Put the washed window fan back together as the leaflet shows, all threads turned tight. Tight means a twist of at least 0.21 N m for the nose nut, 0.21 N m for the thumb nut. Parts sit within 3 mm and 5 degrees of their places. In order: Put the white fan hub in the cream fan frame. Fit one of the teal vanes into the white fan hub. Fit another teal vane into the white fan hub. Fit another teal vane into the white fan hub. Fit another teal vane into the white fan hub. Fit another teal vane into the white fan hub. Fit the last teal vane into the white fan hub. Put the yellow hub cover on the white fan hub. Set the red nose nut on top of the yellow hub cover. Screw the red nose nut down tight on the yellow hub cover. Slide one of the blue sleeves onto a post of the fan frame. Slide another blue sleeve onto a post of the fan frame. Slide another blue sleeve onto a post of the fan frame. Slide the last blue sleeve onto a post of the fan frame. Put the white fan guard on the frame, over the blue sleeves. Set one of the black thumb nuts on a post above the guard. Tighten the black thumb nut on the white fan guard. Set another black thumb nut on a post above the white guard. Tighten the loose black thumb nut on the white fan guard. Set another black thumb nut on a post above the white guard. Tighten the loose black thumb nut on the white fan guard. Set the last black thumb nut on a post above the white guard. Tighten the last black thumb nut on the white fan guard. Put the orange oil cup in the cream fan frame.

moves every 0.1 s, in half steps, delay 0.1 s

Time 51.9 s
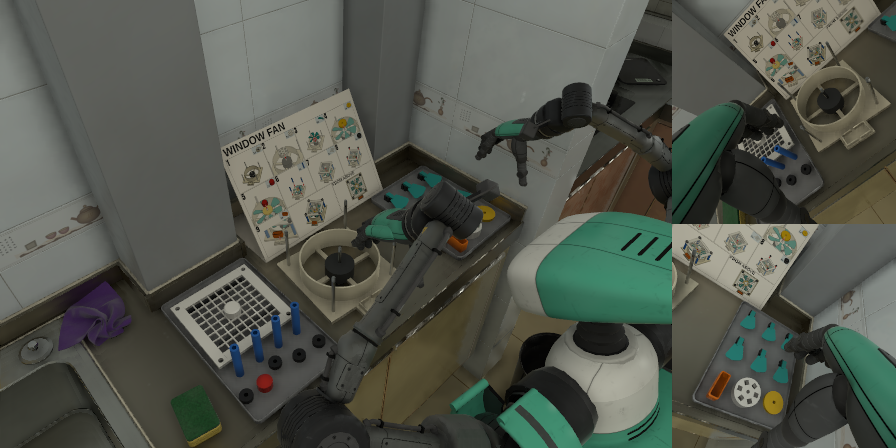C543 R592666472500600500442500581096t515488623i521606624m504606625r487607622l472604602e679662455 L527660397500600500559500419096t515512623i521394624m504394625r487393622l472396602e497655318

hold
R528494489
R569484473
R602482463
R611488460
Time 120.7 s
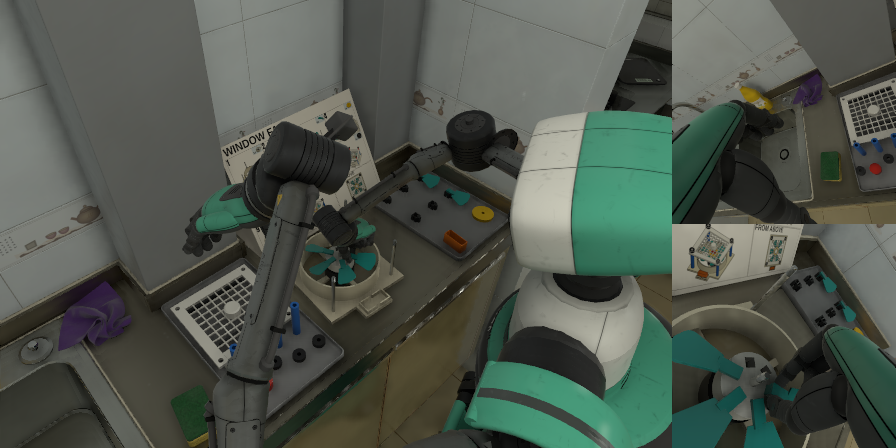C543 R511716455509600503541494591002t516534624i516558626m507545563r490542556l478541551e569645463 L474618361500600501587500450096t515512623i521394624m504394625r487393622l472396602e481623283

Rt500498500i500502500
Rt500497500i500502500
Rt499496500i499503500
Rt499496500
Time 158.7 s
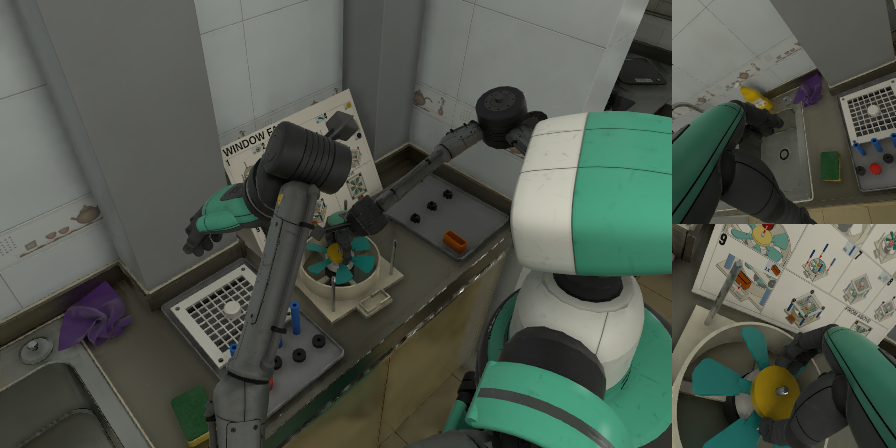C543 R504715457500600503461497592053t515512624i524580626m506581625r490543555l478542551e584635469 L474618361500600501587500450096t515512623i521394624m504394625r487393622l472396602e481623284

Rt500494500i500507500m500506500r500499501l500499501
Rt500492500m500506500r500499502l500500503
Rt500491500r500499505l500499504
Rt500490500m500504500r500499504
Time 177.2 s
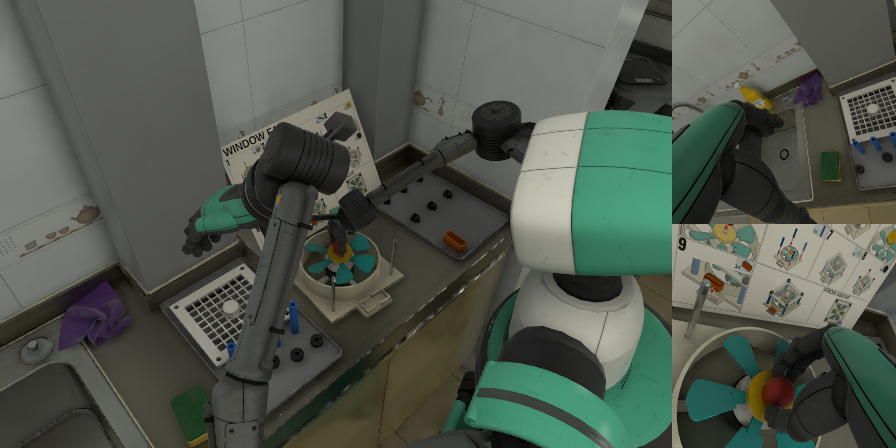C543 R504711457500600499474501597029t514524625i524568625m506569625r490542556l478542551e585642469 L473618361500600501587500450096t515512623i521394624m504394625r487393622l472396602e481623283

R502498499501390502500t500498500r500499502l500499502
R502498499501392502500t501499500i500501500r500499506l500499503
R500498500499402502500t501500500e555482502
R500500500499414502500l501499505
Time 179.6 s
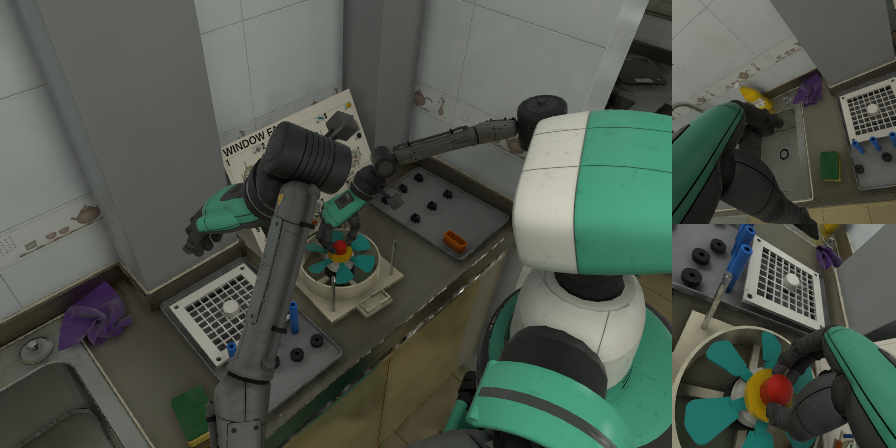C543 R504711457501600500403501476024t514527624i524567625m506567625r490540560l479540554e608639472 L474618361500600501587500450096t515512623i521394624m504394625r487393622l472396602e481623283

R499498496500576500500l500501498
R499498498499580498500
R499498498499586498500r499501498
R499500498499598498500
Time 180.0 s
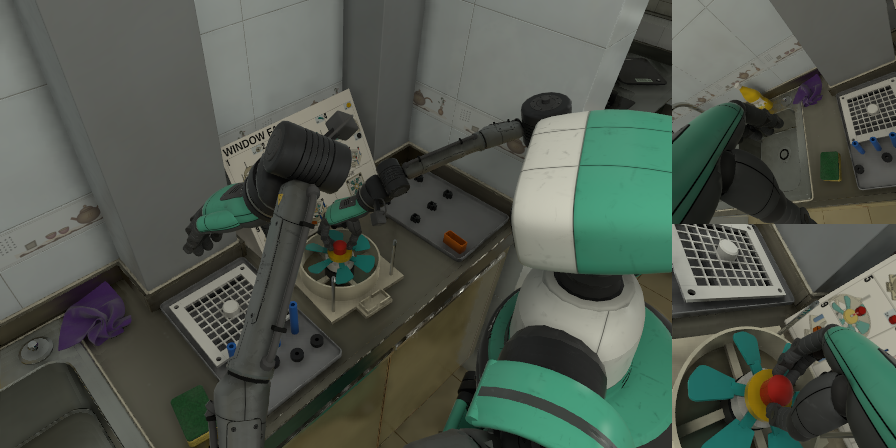C543 R504711457500600499405501531024t514527624i523567625m506566625r490541557l479541552e606640472 L474618361500600501587500450096t515512623i521394624m504394625r487393622l472396602e481623283

R498500499501606498500
R498500501501610498500e409512490
R498500501501612498500
R498500501501612496500e399512476
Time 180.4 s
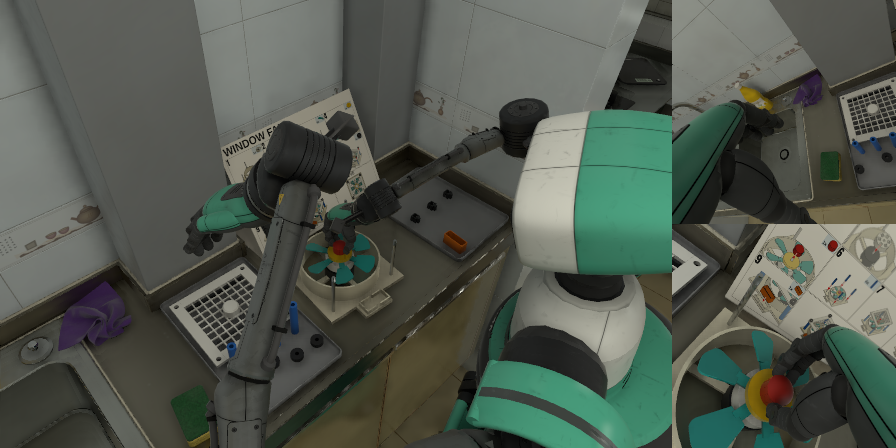C543 R504711457499600499453500588024t514527624i523567625m506566625r490542556l478541552e590643470 L474617361500600501587500450096t515512623i521394624m504394625r487393622l472396602e481623283

R500500500501594496500t503509498i500497499m500497499r500501500
R500500500501554496500t501502500i500499500m500499500r500500499
Rt500499500i500501500m500501500r500499500
R501500502499504498500t500499500i500502500m500502500r500499500
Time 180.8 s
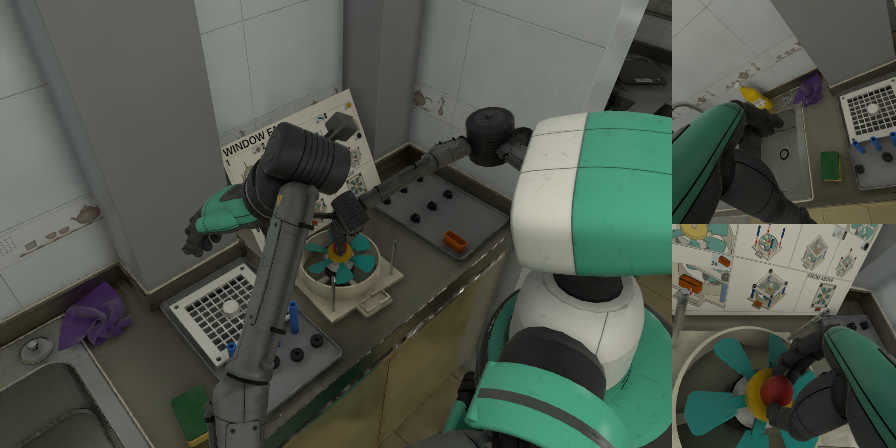C543 R504711457499600500503500600025t513526624i524567625m506567625r490542556l478541552e579645467 L473618361500600501587500450096t515512623i521394624m504394625r487393622l472396602e481623283

R500500500499486498500t501499500i500503500m500502500
R500500500500444500500t501498500i500503500m500503500r500501500
R502498499500406500500t501498500e578482524
R504498499501392502500
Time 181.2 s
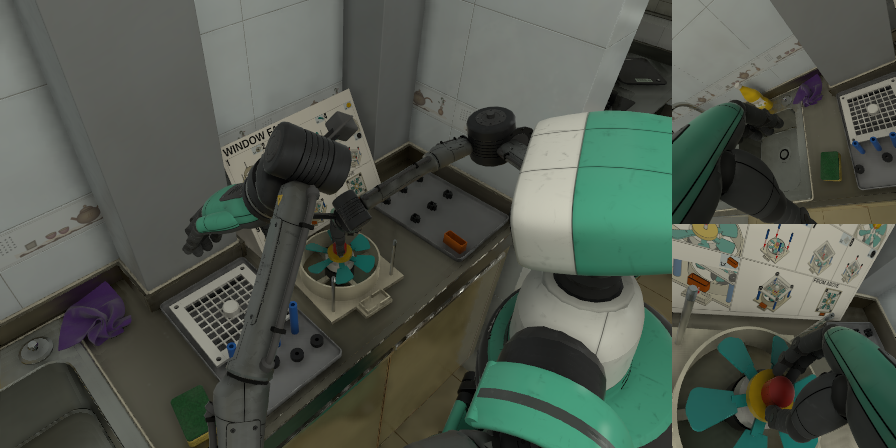C543 R504711457500600500478500598031t514524624i524570625m506570625r490542556l478541552e587643470 L473618361500600501587500450096t515512623i521394624m504394625r487393622l472396602e481623283

R504498499501390502500
R504500499501390502500i500501500m500501500r500500503l500499504e586486510
R502498499501394502500t501499500r500499504l500499503
R500498500499406502500r500498507l501498504e551484501
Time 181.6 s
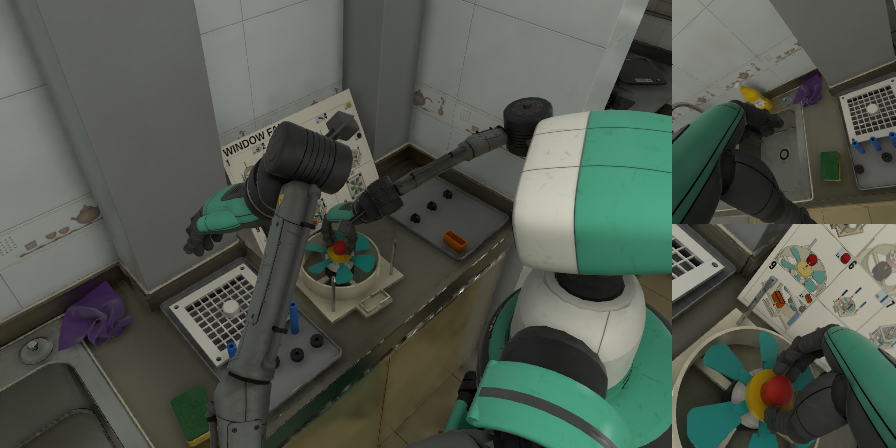C543 R504711457501600500415501553033t514523624i524571625m506571625r490542558l478540553e604640472 L474618361500600501587500450096t515512623i521394624m504394625r487393622l472396602e481623283

R501500502498416501500r500499505l501499504
R501498504501422502500m501500500r500500504l500499504
R501498504501426502500r500500502l500500503
R499498502499428502500r500500502
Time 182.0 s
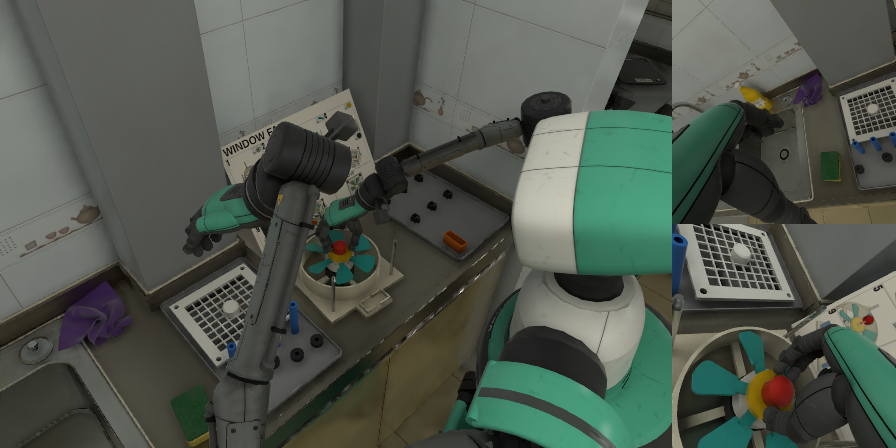C543 R504711457501600501400501494034t515522624i524572625m506571625r490540564l478539558e608639472 L474618361500600501587500450096t515512623i521394624m504394625r487393622l472396602e481623283

R499500502498424501500
R499500502500420500500
R500498500501414502500t500502500i500498500m500498500e455530497
R499500498501406502500t500505500i500495500m500495500
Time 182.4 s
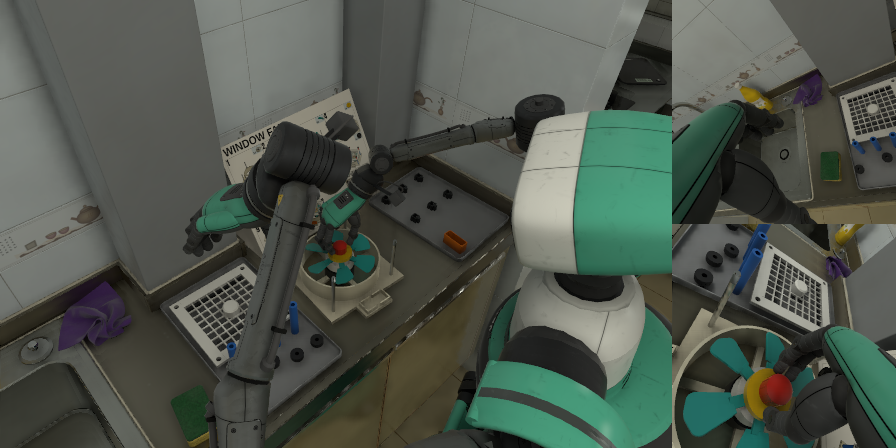C543 R504711458501600500419501442034t515522624i524572625m507571625r490540566l479539559e601642472 L474618361500600501587500450096t515512623i521394624m504394625r487393622l472396602e481623283

R499502498499400502500
R499498498498432501500t500505500i500495500m500495500
R500500500500472500500t500502500i500499500m500499500
Rt500508498i500498499m500498499r500500499l500500499
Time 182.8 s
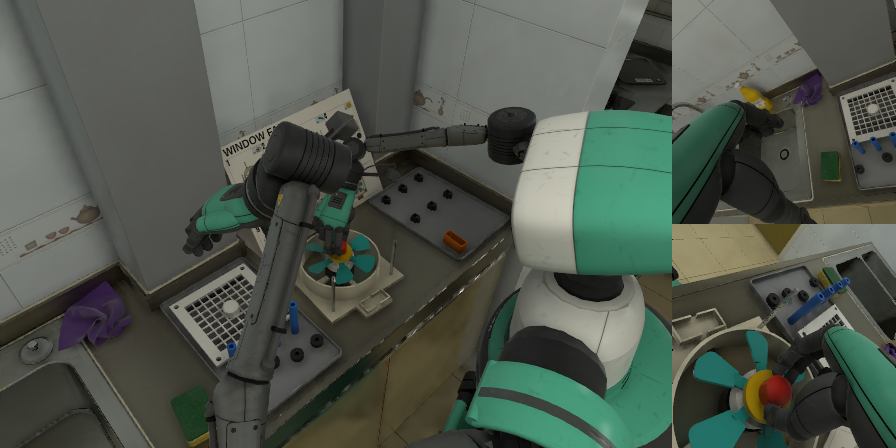C543 R504711457500600499462499407027t515525625i524567626m507567626r490540566l479539559e590646470 L473618361500600501587500450096t515512623i521394624m504394625r487393622l472396602e481623283

R502500499502506499500t500513497i499495499m499495498r500500497l501500497
R500500500502542499500t500514496i499493498m499494497
R500498500500582500500t500515496i499492498m500493497r500500497l501501497e569480513
R502498499500596500500m500493498r500500497l501500497
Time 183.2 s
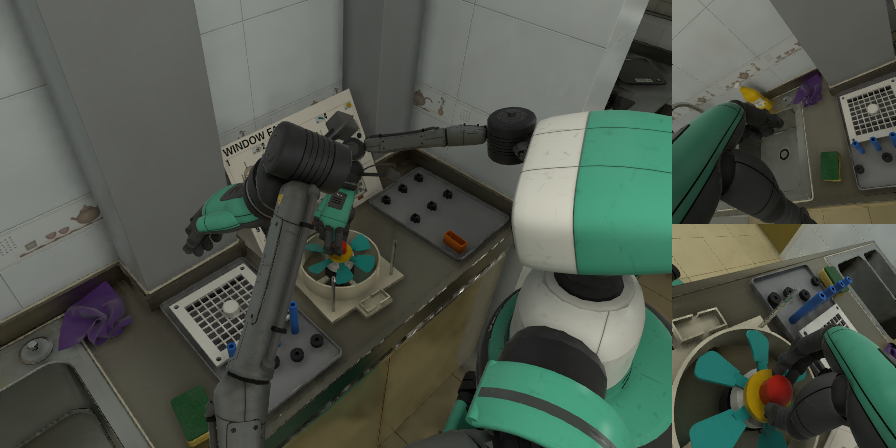C543 R504711457501600500445501416024t515527624i524567625m506566625r490540563l479539557e597644471 L473618361500600501587500450096t515512623i521394624m504394625r487393622l472396602e481623283

R502498499500592500500t501514496l500500498
R500498500498586501500t502514496r500500497l500500498
R499498498498580501500
R499498498498576501500t503514497r500501497l500501498
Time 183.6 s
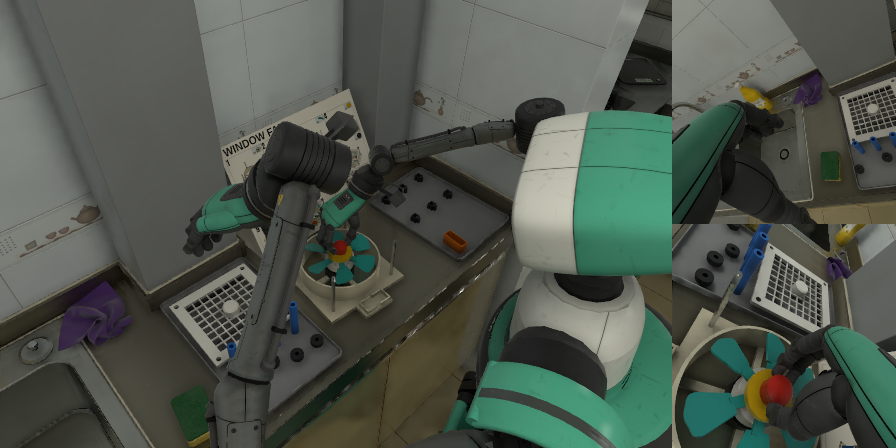C543 R504711457500600500405500468024t514527624i524566625m506566625r490540560l479539554e608641472 L474618361500600501587500450096t515512623i521394624m504394625r487393622l472396602e481623283

R499498498499576498500
R499498498499580498500
R499498498500582500500r499501498l500501499
R499498498500592500500
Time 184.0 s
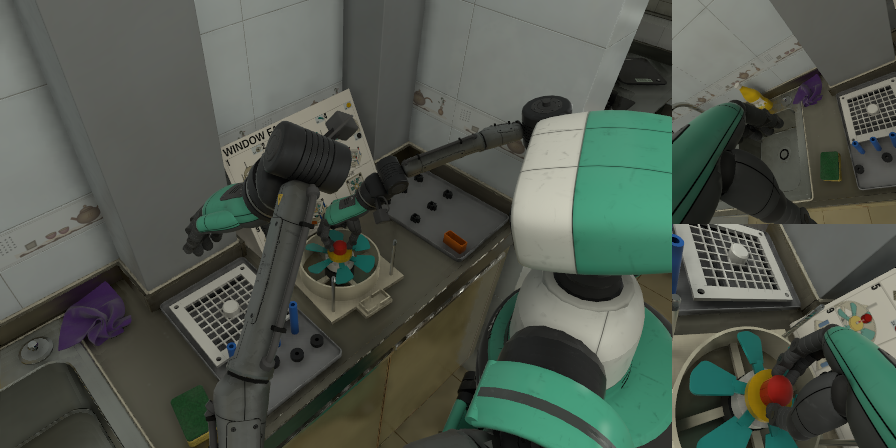C543 R504711457500600499403500524024t513527624i524566625m506566625r490541557l479540552e608642472 L474618361500600501587500450096t515512623i521394624m504394625r487393622l472396602e481623283

R499498498499602498500
R498500501501610498500t504514496r500502499l500501499e417512494
R498500501501612496500
R498500501501612496500
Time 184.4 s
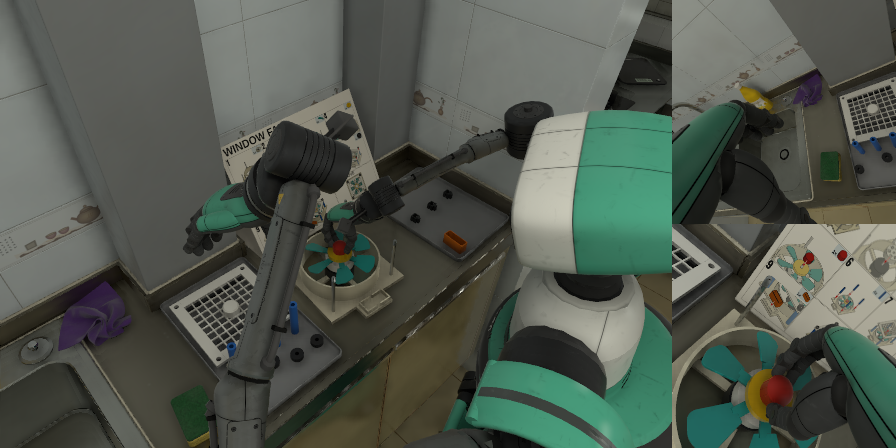C543 R504711457499600499444500583024t514527624i524566625m506566625r490543556l478542551e593645471 L474617361500600501587500450096t515512623i521394624m504394625r487393622l472396602e481623283

R500500500501608496500e404518473
R500498500501574498500
R500498500501532498500
hold
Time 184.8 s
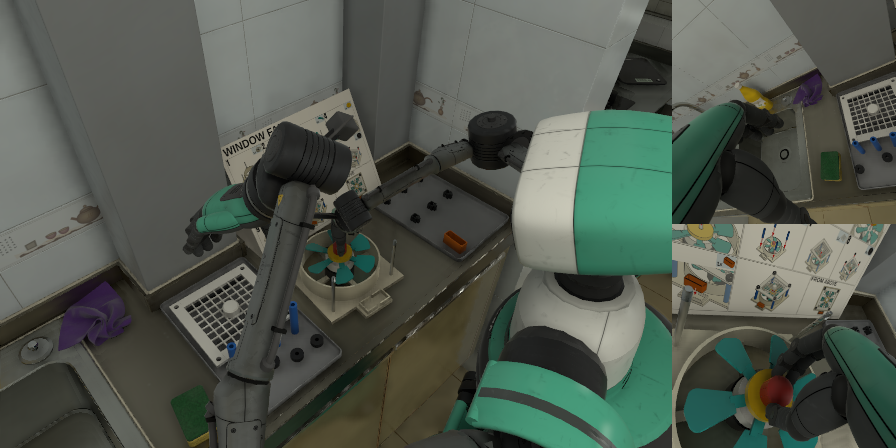C543 R504711457499600500501500600024t514527624i524566625m506566625r490543556l478542551e580647467 L473618361500600501587500450096t515512623i521394624m504394625r487393622l472396602e481623283

Rt505516496m500494498
Rt504513497i499495499m500495499
Rt501506499i499498500m500498500
R500500500499502498500t499500500i500501500m500501500
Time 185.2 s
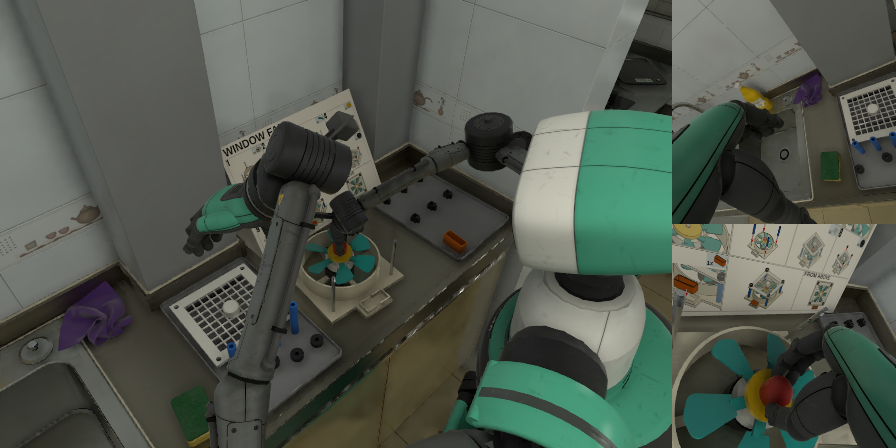C543 R504711457500600500504500600024t514526624i524566625m506566625r490543556l478542551e579647467 L474618361500600501587500450096t515512623i521394624m504394625r487393622l472396602e481623283

Rt499499500
R500500500500498500500t500498500i500502500m500502500
R500500500500464500500t500498500i500502500m500502500
R500500500498422501500t500497500i500503500m500504500
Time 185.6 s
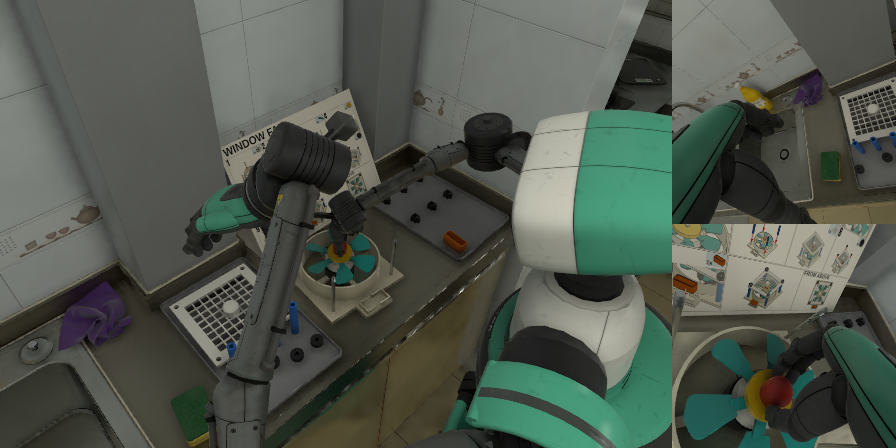C543 R504711457500600500504500600028t513524625i524567625m506568625r490543556l478542551e579647467 L474618361500600501587500450096t515512623i521394624m504394625r487393622l472396602e481623283

R502498499498398501500e587478526
R504498499501390502500m500502500
R504498499501390502500t501499500i500501500r500498504l500498503
R502498499501390502500t501500500i500501500l500499503
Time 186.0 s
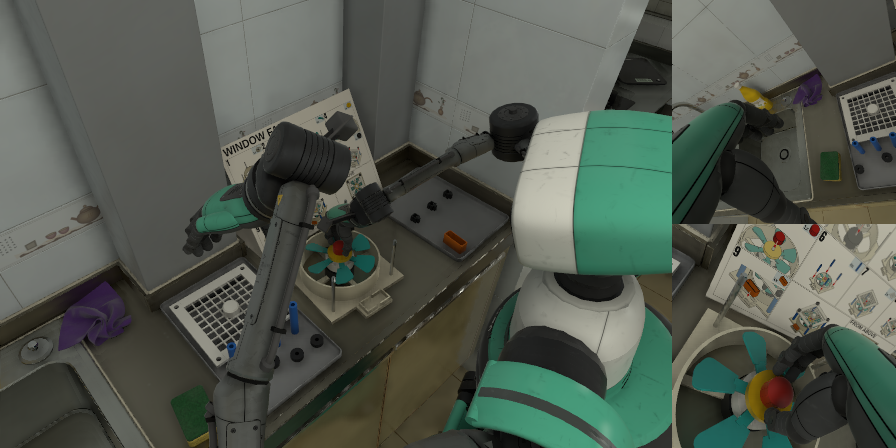C543 R504711457501600500434501575034t513522625i524570625m506571625r490543556l478542551e600644472 L474618361500600501587500450096t515512623i521394624m504394625r487393622l472396602e481623283

R502498499499398502500t501500500r500498507l501498506e559478503
R500498500499410502500t501500500r500500504l501499503
R501498502499418502500r500500504
R501500502499422502500r500500502l500500502
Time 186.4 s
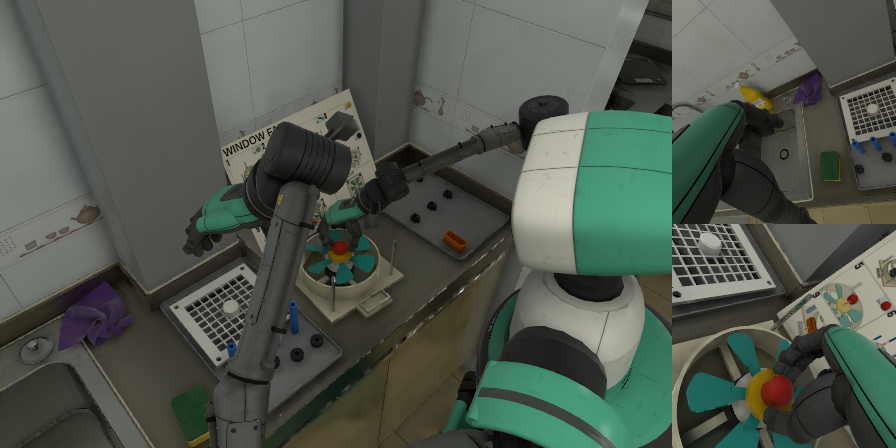C543 R504711457501600500401501514034t514522625i524571625m506571625r490541562l478540556e608640472 L474618361500600501587500450096t515512623i521394624m504394625r487393622l472396602e481623283

R499500502499426502500r500500502
R499498502501428502500r500500502
R499498502501422502500l500500502
R500500500500418500500r500499501e461528497
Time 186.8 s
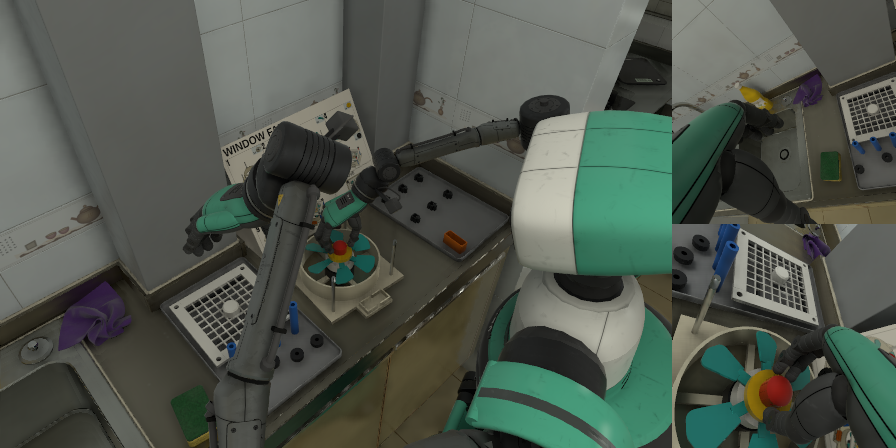C543 R504711457501600501408501460034t515522625i524571625m506571625r490541565l478540558e605642472 L474618361500600501587500450096t515512623i521394624m504394625r487393622l472396602e481623283

R499500498498410501500t500506500i500495500m500495500l501499501
R500500500498400501500
R500498500501416502500t500506500i500495500m500495500
R500500500501456502500t500502500i499500500m501500500
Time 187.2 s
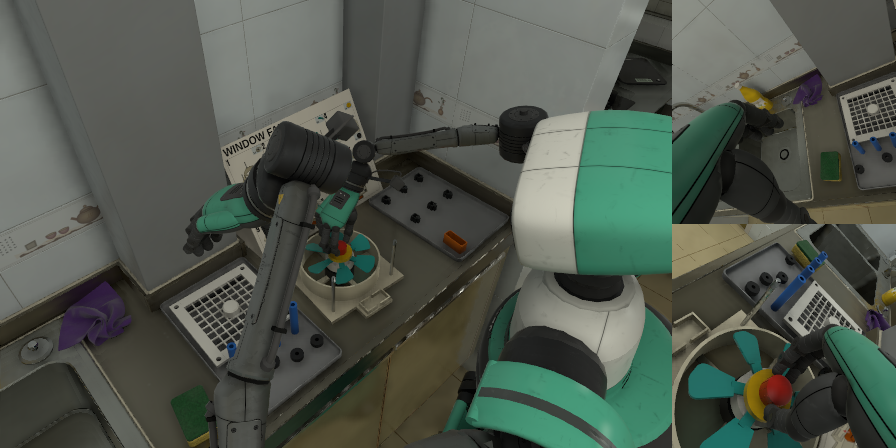C543 R504711457500600500446500416027t515525625i524568626m506568625r490540566l479539559e595647471 L474618361500600501587500450096t515512623i521394624m504394625r487393622l472396602e481623283

R500500500t500506498i499498499m500498499
Rt500512497i499495499m500496498r500500497l500501498
R502500499501526498500t501515496i499492498m500493497l501500497
R500500500501568498500r500500497l501500497e560482511
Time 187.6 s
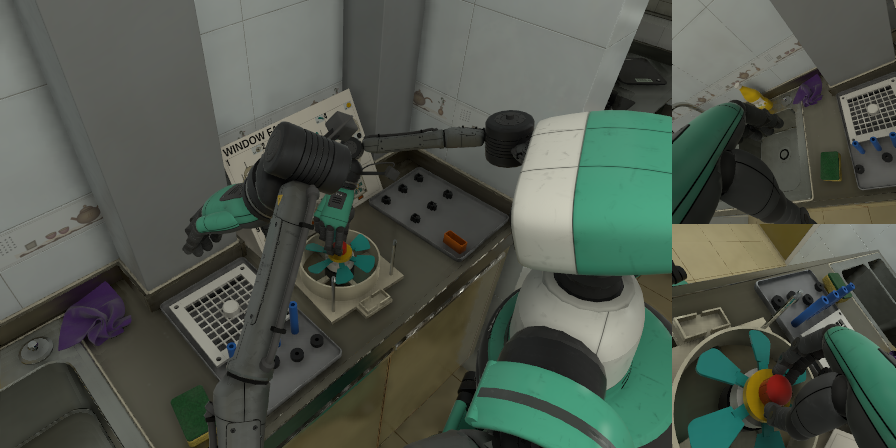C543 R504711457500600500461500408025t515527624i524567625m506567625r490540564l479539558e592647470 L474618361500600501587500450096t515512623i521394624m504394625r487393622l472396602e481623283

R500498500500592500500m500493498r500500497l501500497
R502498499501594502500r500500497
R502498499500590500500r500500497l500500498
R499498498498584501500r500500497l500500498
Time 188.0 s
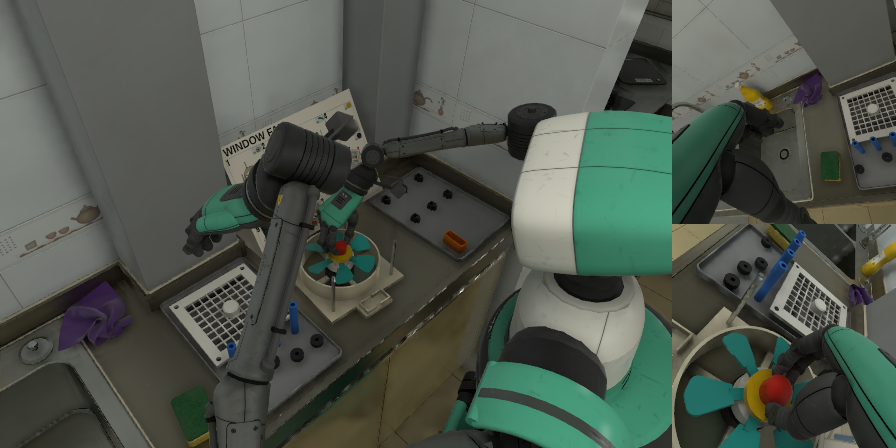C543 R504711457501600501414501449024t514527624i524567625m506567625r490540561l479539555e606643472 L474617361500600501587500450096t515512623i521394624m504394625r487393622l472396602e481623283

R499498498498578501500
R501498498498576501500r500501498l500501498
R499498498499578498500
R499498498499582498500
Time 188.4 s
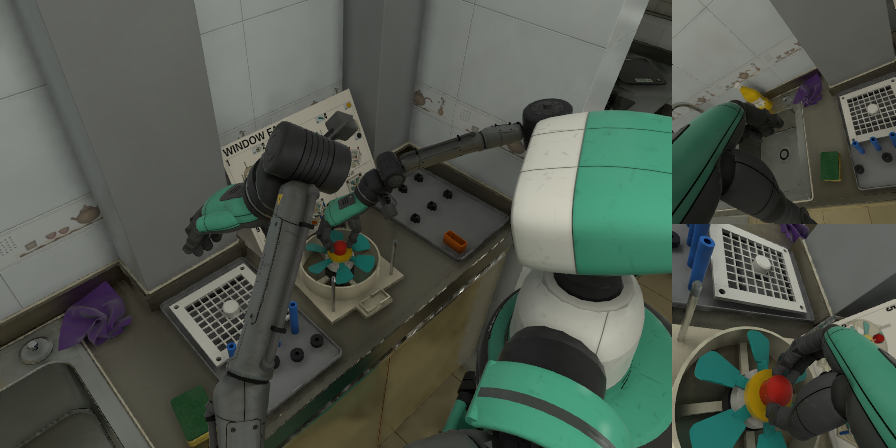C543 R504711457500600500400500504024t513527624i524567625m506567625r490540558l479540552e609643472 L474618361500600501587500450096t515512623i521394624m504394625r487393622l472396602e481623283

R499498498499590498500r499501499l500501499
R499500498499600498500
R498500501501608498500e421514495
R498500501501612498500t504514496r500501499l500501499
